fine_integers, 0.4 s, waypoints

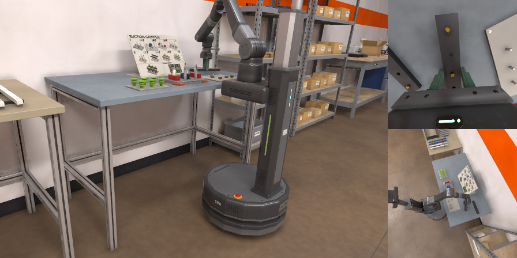R 580 -182 890, 0 0 -100, -92 38 0, 40. Base. Camera -880 1415 1153, 66 -68 -33, -70 -71 5
57955,-18173,88960,-17456,26097,7,3968,0,0,0

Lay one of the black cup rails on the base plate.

55225,-13560,94261,-18086,25673,22,2963,-9,0,2
